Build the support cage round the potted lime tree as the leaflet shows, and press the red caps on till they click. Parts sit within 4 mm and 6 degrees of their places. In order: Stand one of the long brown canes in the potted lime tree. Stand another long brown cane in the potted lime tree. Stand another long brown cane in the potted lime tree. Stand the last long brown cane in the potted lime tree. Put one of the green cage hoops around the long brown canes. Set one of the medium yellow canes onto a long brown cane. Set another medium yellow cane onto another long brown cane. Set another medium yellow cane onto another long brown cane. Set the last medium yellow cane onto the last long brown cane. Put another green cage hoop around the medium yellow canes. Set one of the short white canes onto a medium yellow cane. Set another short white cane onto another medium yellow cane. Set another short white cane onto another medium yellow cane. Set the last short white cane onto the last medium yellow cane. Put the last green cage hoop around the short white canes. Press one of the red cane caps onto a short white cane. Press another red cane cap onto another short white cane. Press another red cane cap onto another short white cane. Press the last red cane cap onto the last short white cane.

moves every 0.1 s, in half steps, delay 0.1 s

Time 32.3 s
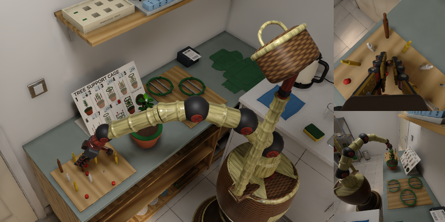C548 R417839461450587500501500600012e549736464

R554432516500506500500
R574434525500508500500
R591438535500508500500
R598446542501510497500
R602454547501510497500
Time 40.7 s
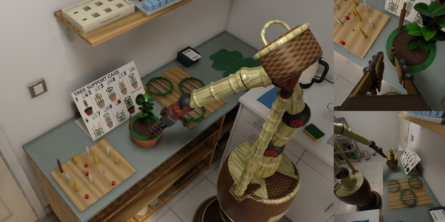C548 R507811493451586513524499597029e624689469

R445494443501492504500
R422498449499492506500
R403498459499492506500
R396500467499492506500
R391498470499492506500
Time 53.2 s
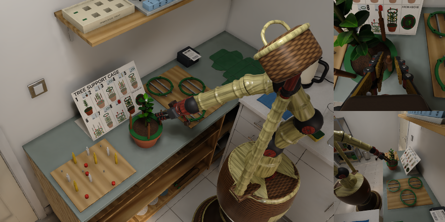C548 R515817522451577542565500576025e629700470

hold
R524484482
R546470462
R564458448
R566462448
R561472462
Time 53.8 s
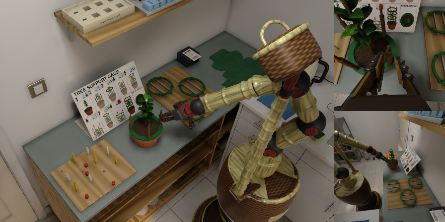C548 R522812516451576542565500576025e639698467

R555484478498502497500
R549496505
R547508534498504497500
R546518565495504496500
R545522585495504496500
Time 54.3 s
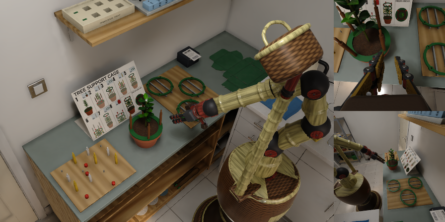C548 R535809514452577542566500575025e652696464

R544518598497506495500
R548510600497506495500
R554500599497506495500
R558498594497506495500
R556498576498506494500e471472525
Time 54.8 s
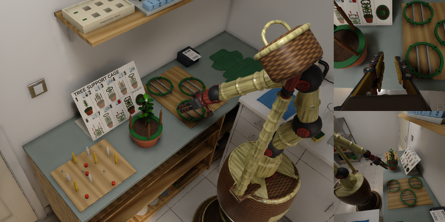C548 R546814537456581540568501573025e642688466

R552500556
R552496545499504496500
R556502544498504497500e495500511
R562516552498504497500
R575532558498504497500
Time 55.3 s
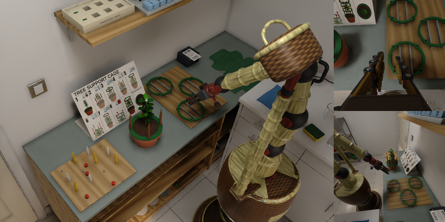C548 R558815551461583539571500570025e637683471

R578544563498504497500
R575556561497504495500
R565560557497504495500
R556554554498504497500
R546544546499504496500
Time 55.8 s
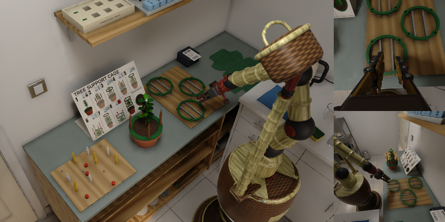C548 R575826566464585537573501568025e637693475

R537534538499504496500
R523520523
R511508509
hold
hold
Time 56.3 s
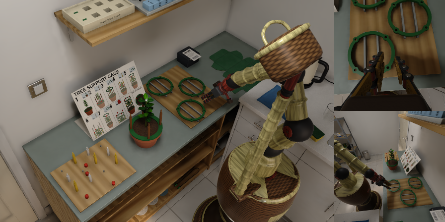C548 R582834574466587537575501567025e635699482

hold
R489522519500498500507
R477548537500496500500
R470566549500496500500
R474564547500496500500
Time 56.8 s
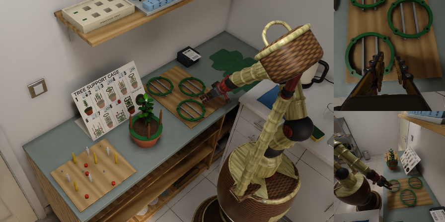C548 R580839577466587537574500567025e633702487

R482560534
R488552522
R493542512
R496528508
R499514503
